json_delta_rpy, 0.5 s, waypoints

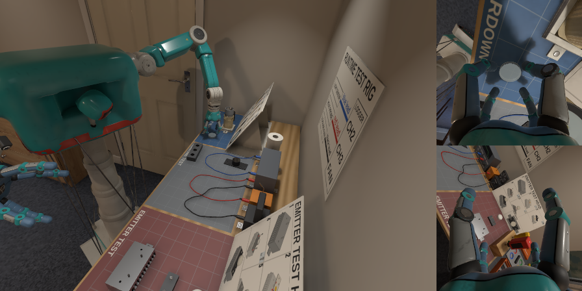R 465 -223 311, 60 72 -34, 79 -60 12, 126, tips 0 -73 123, 72 0 123, 0 72 123, -72 0 123. L 221 542 39, -1 -1 -100, -1 100 -1, 58, tips 0 36 123, 35 0 123, 0 -35 123, -36 0 123. Base. Camera 911 -223 664, -52 63 -58, 74 67 5

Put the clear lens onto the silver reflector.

{"right": {"position": {"x": -0.1, "y": 0.0, "z": 0.0}}, "left": {"position": {"x": 3.7, "y": -1.1, "z": -23.6}, "grip": 0.28, "thumb": {"thumb_x": 0.0, "thumb_y": -12.0, "thumb_z": 0.0}, "index": {"index_x": -11.0, "index_y": 0.0, "index_z": 0.0}, "middle": {"middle_x": 0.0, "middle_y": 11.7, "middle_z": 0.0}, "ring": {"ring_x": 11.0, "ring_y": 0.0, "ring_z": 0.0}}, "base": {"forward": -0.2, "left": 0.0, "turn_left": 0.0}}
